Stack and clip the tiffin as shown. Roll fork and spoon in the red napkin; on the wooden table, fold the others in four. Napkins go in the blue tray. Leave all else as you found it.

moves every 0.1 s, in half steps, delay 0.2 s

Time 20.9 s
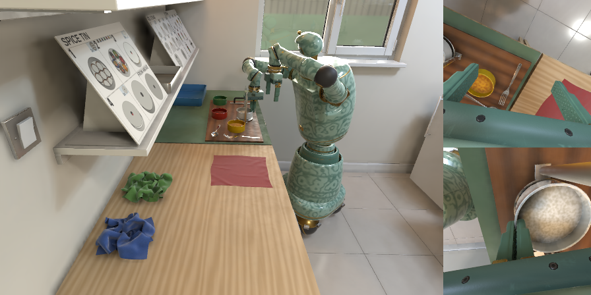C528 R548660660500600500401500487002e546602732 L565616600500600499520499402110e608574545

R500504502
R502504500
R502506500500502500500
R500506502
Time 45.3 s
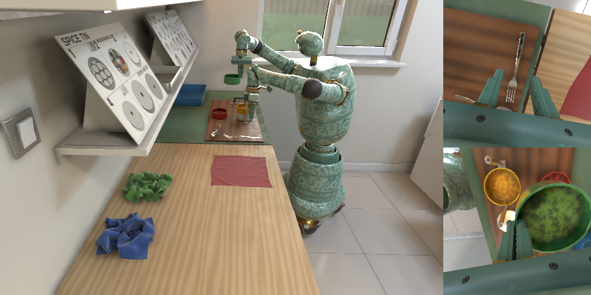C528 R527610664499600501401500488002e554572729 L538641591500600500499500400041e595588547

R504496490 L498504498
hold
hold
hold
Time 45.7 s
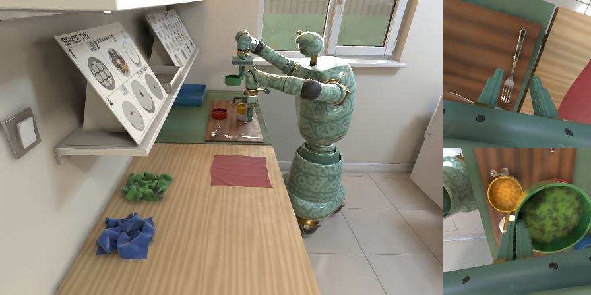C528 R528609661499600501401499488002e554572726 L537642590500600500502500400041e595589547

hold
R510498500
R520498500
R534498500
R546498497
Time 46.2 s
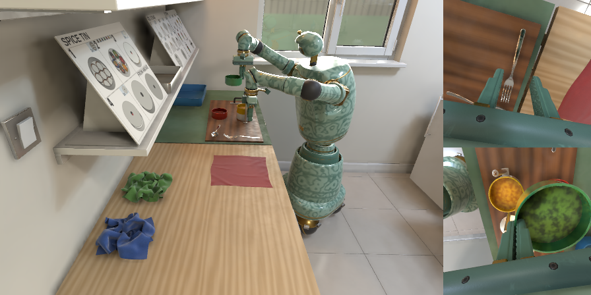C528 R531610661499600501401499488002e554572727 L537642590500600500502500400041e595589547

R558500495
R564500495
R556506497
R546514497
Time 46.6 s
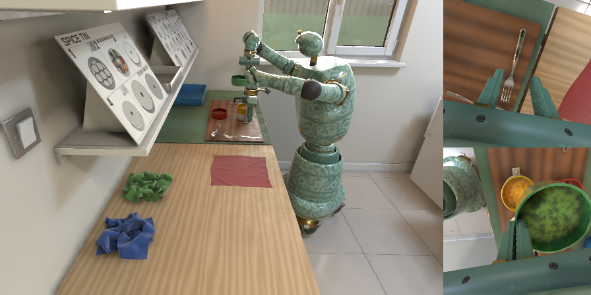C528 R543610660499600500401499488002e554572729 L537642590500600500502500400041e595589547

R530526498
R518536500
R508542502e484534502
R502544502
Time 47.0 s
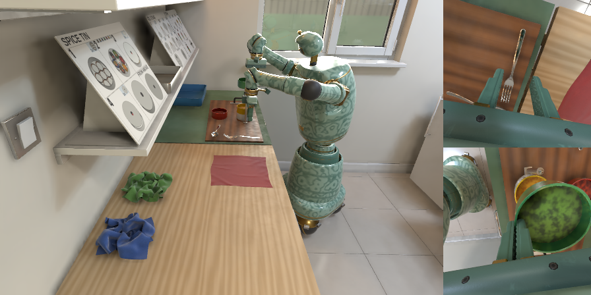C528 R548615660499600500401499488002e553576730 L537642590500600500502500400041e595589547

R500546500
R500548500
R500548500
R500548502500500500500
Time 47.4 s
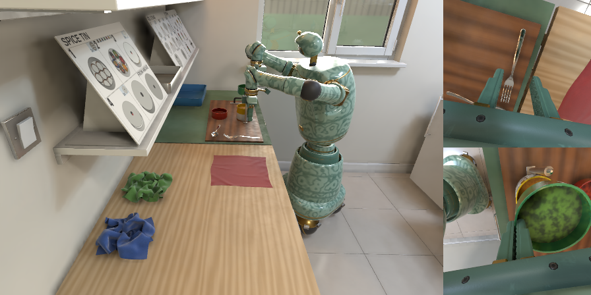C528 R548626660499600500401499488002e550583731 L537642590500600500502500400041e595589547

R500544502
R500536500
R502524500
R502514500
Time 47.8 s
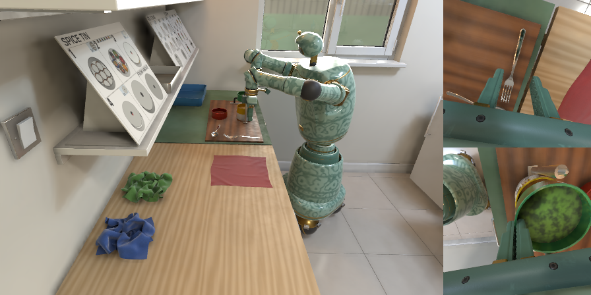C528 R548635660500600500401500488002e548589732 L537642590500600500502500400041e595589547

R502506502
hold
hold
hold
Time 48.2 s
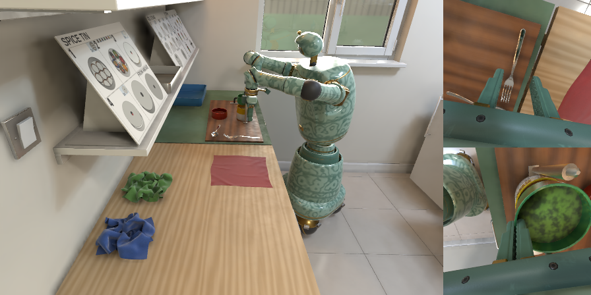C528 R548638660500600500401500488002e548591732 L537642590500600500502500400041e595589547

R500500498
R500504498
R500510500
R502512500
R502510500
R502508500
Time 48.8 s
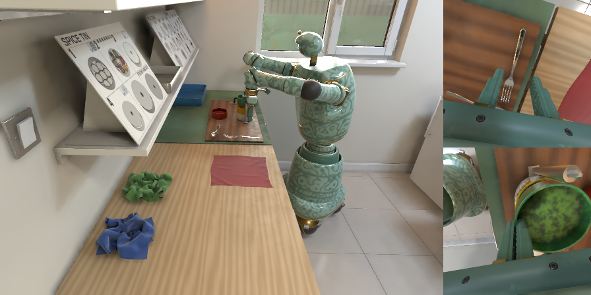C528 R548639660500600500401500488002e547592732 L537642590500600500502500400041e595589547

hold
hold
hold
R500498500
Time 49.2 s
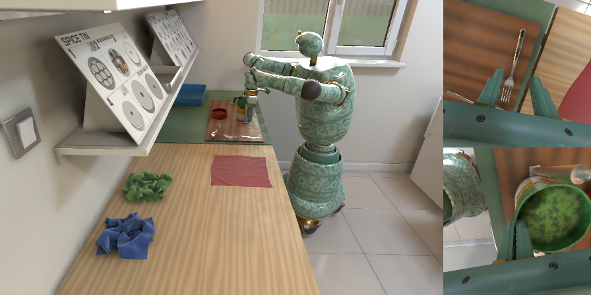C528 R548641660500600500401500488002e547593732 L537642590500600500502500400041e595589547

hold
R500500500
R502502500
R502504500
R502504500
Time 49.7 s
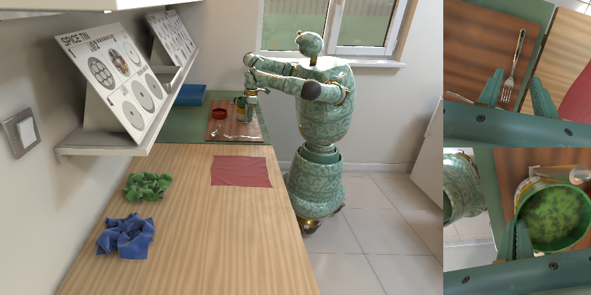C528 R548642660500600500401500488002e547593732 L537642590500600500502500400041e595589547

R502502500
R502502500
R500504500
R500504500
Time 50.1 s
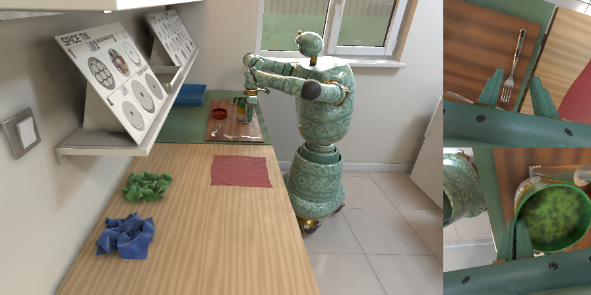C528 R548643660500600500401500488002e547594732 L537642590500600500502500400041e595589547

R502504500
R502502500
R502502502
R500504502
